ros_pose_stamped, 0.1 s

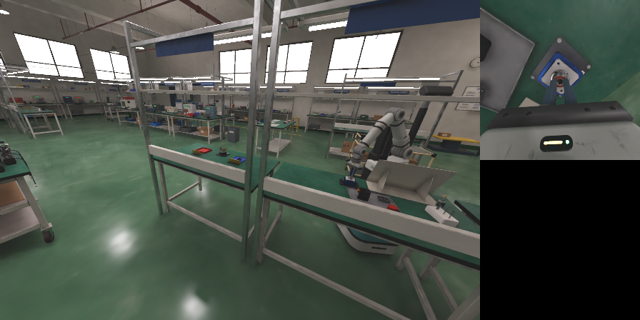R 220 -455 890, 0 0 -100, -94 -34 0, 14. Base. Camera 1557 -1317 1492, -93 -8 -37, -10 99 3
pose: {position: {x: 0.2196, y: -0.4550, z: 0.8895}, orientation: {x: 0.818, y: -0.575, z: 0.001, w: 0.000}}
gripper: {position: 0.0138}
base: {forward: 0.0000, left: 0.0000, turn_left: 0.000}

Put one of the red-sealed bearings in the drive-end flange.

pose: {position: {x: 0.2196, y: -0.4550, z: 0.8819}, orientation: {x: 0.818, y: -0.575, z: 0.001, w: 0.001}}
base: {forward: 0.0001, left: 0.0000, turn_left: 0.000}
